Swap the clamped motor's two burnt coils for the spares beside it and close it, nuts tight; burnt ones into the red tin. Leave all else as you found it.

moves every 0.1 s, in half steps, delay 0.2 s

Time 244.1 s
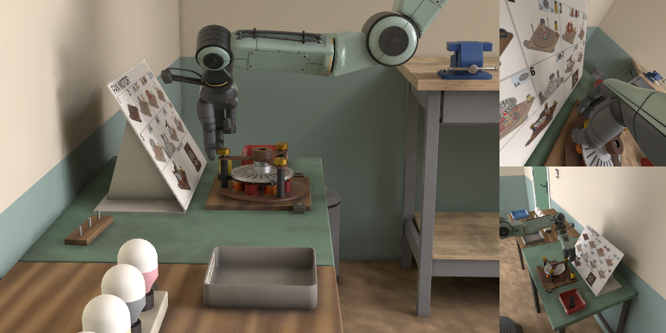C514 R481603687500600500504500600034t520530649i531582650m508583650r486549580e569542660

R555500525m500493499
R512502544m500498500
R459502536m501500500
R421502515m500501500
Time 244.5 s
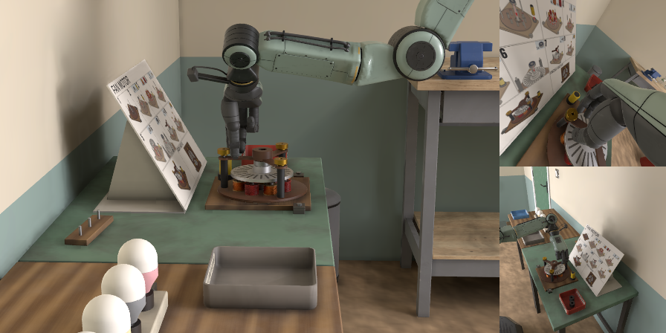C514 R493603689499600500504500600033t519530649i531583650m508582650r486549580e582550660

R433498486t503501500
R470498457t507507500
R523500456t502502500
R567496477
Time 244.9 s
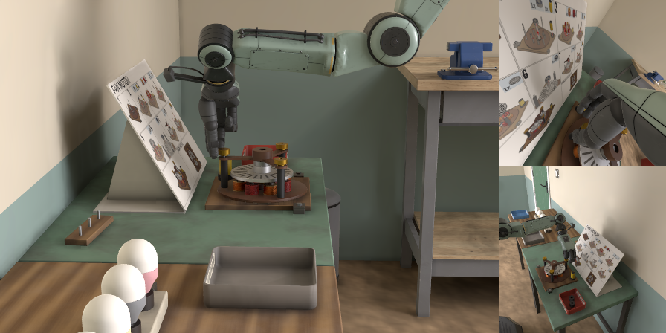C514 R481603690501600499504501600035t519529649i531583650m508583650r486549580e570543661

R580500503t499500500
R550502532m500493498
R502502545i499495499m500498500
R450502532
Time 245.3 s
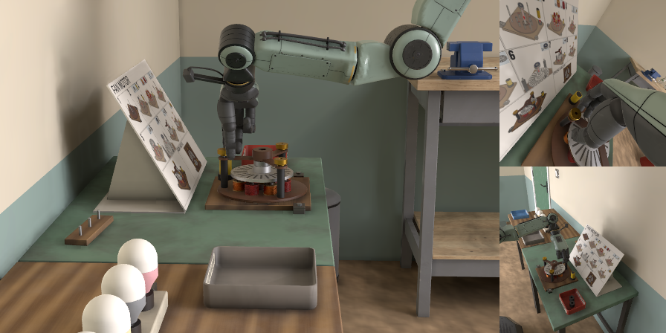C514 R492603687500600500504500600035t520530649i531584650m508583650r486549580e580549660

R420502509m500501501
R438498479i500501500m500501500
R480498453t506507499
R532500460t502502500
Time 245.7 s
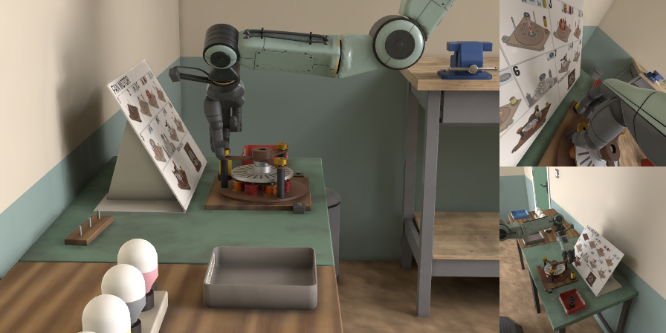C514 R482603692500600499504501600036t517527649i531582650m508582650r486549580e572544662

R571498480
R577502506t499499500m499494498
R545502535i499495500m499494499
R496502546i499495499m500499500
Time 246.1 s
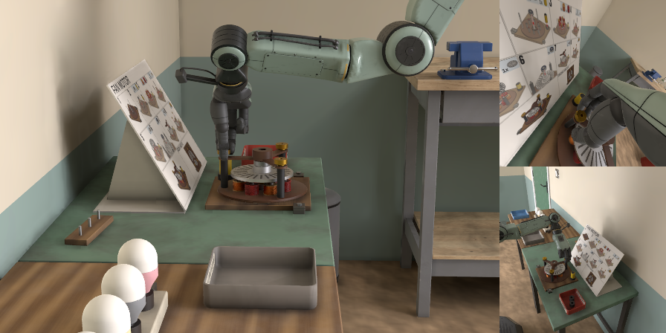C514 R489603686500600500504500600037t520530649i532589651m508585650r486549580e577547659

R445502530i500499500
R422500507
R441498474t506504500
R483498452t506507500
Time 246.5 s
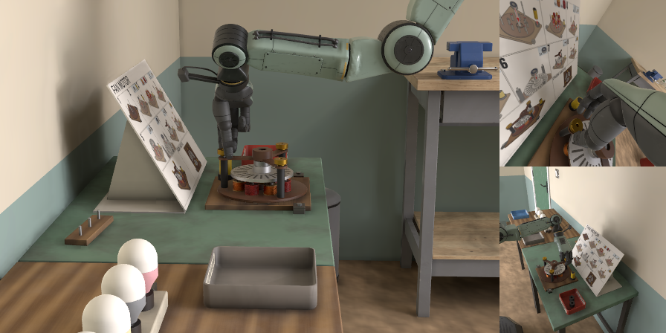C514 R486604692500600499504501600040t513523649i531582650m508582650r486549580e577547662

R537498461t501502500
R574498484
R574502508m499493498
R541502538
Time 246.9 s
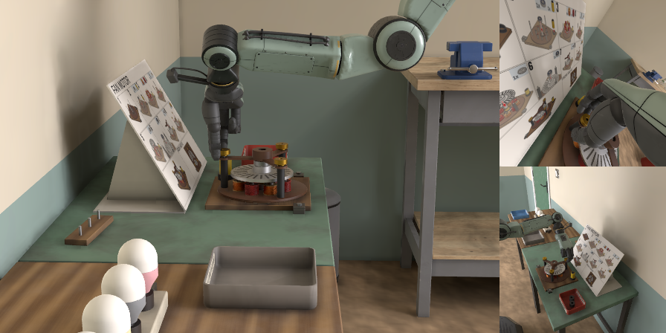C514 R485603686500600500504500600037t520530649i531584650m509589651r486549580e573544659

R489502545i499496499m500499500
R440502525
R421500503
R445498473t507504500i500501500
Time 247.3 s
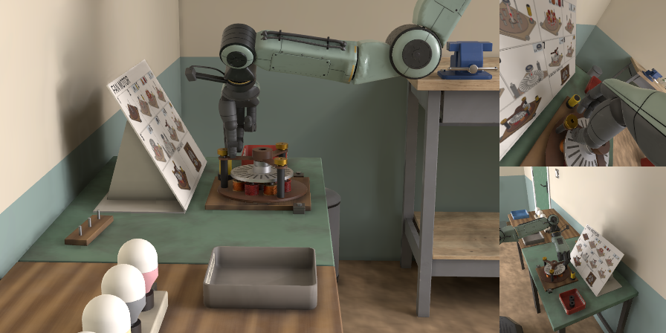C514 R490603692500600499504501600034t517529649i531582650m508582650r486549580e580549662

R490500453t505506499i500501500
R541498462t501501500
R576496483
R570502511
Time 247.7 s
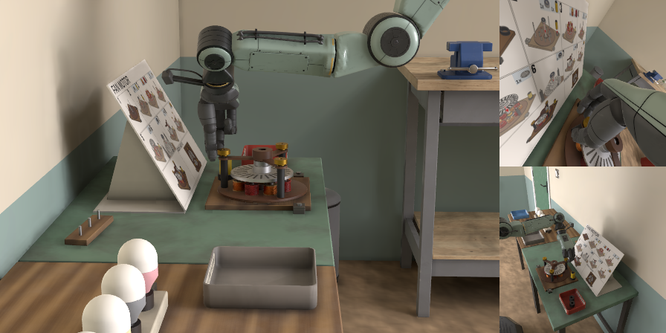C514 R484603686500600500504500600036t520530649i530583650m509589652r486549580e573545659

R536502541t499500500i499494499
R483500545
R438502524i500499500
R424502508
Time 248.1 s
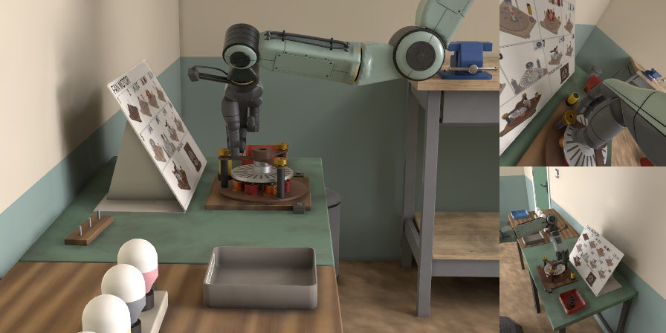C514 R493603691499600500504500600034t520529649i531583650m508582650r486549580e582550661

R450498505t507505500
R484498503t505507499
Rt501502500
hold
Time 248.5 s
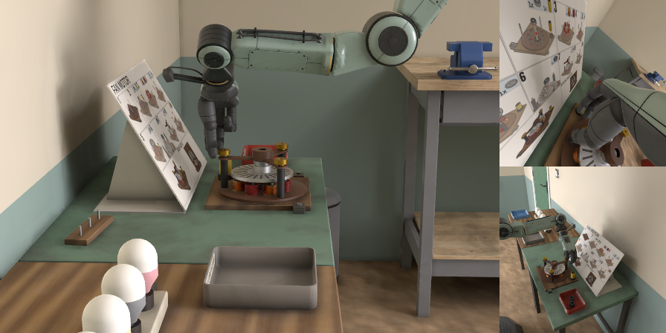C514 R480604693501600500504500600034t519529649i531582650m508582650r486549580e570542662

hold
hold
R498502498
hold
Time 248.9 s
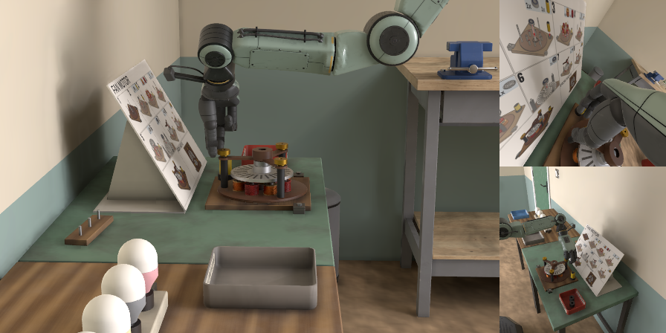C514 R481603693500600500504500600033t520530649i531582650m508582650r486549580e570542662

hold
R498500472
R503500446
R536500457
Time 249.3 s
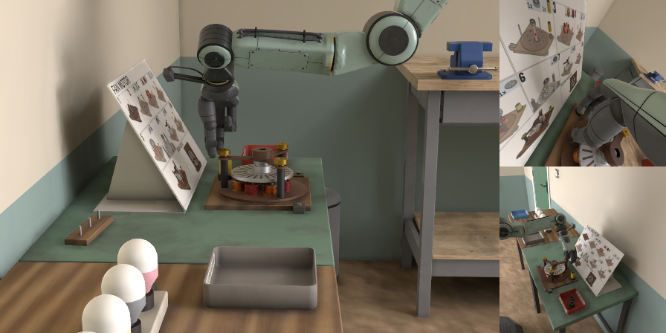C514 R481603692500600500505500600033t520530649i531582650m508582650r486549580e570542662

R572500484
R574504510
R543502538m499494498
R491502545i499495499m500499499
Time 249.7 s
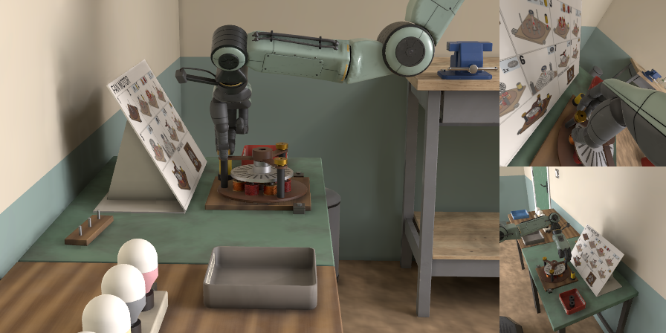C514 R489603686499600500504500600037t520530649i532588651m509584650r486549580e577547659

R440502527i500499500
R421502503
R443498474
R490498453t503505499m500501501
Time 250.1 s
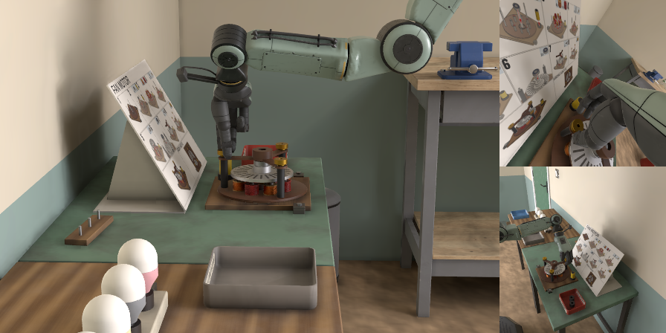C514 R485604692500600499504501600039t515524649i531582650m508582649r486549580e576546662

R541498462t501501500
R577498485
R572504511t500499500m499493498
R538504541m499495499
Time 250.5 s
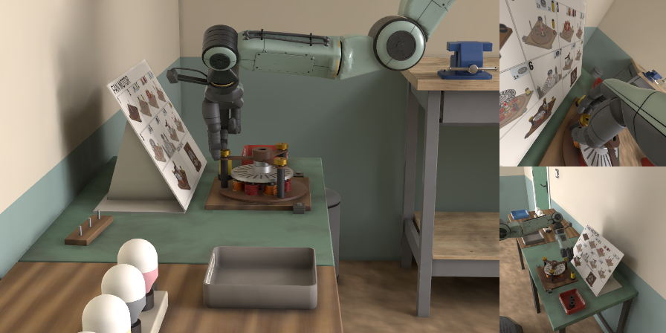C514 R485603686500600500504500600037t520530649i531584650m509589652r486549580e572544659

R485502544i499496499m500499499
R438502524i500499500
R422500501m500501500
R447498471i500501500
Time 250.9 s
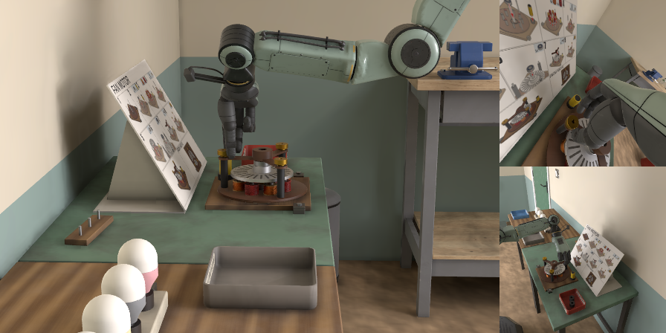C514 R489604692500600499504501600035t517528649i531582650m508582650r486549580e580549662

R494498452t503505500
R546498465t500501500
R579498487
R570502513m499492498
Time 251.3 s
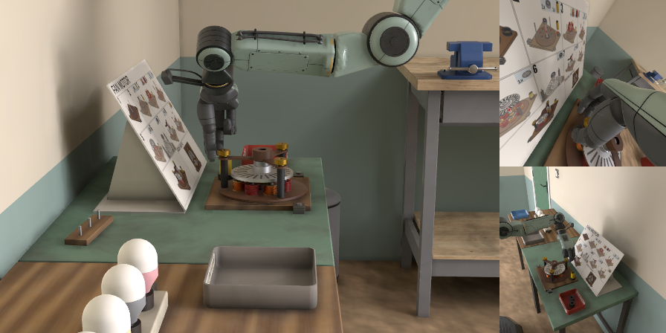C514 R481603686500600500504500600036t520530649i531583650m509587651r486549580e570542659

R532502542i499494499
R477500544i499496500m500499500
R433502523i500499500
R425500496m500501500
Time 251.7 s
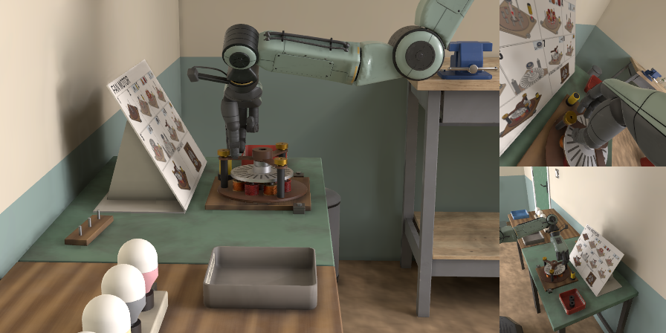C514 R492603691499600500504500600034t519530649i531583650m508582649r486549580e582550661

R452498466t507507500
R500500453
R550498468t501501500
R579498489
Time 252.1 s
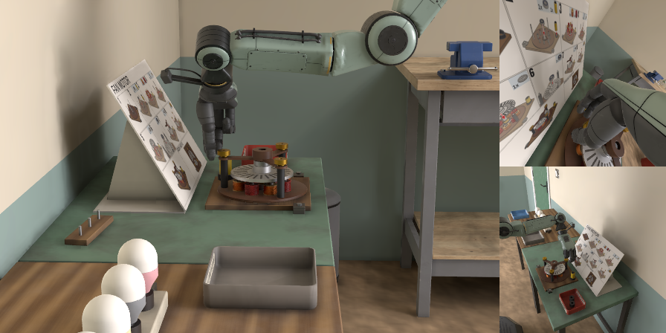C514 R480604688501600500504500600034t520529649i531582650m508583650r486549580e569542660

R565502516m499492499
R528504543
R472500541m500499500
R429502522
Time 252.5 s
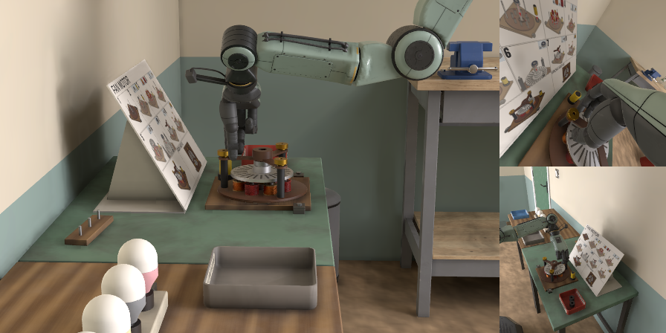C514 R493603689499600500504500600034t520530649i531584650m508583650r486549580e581549660

R427500495m500501500
R457498464t506507499
R506498452
R553496470t500501500
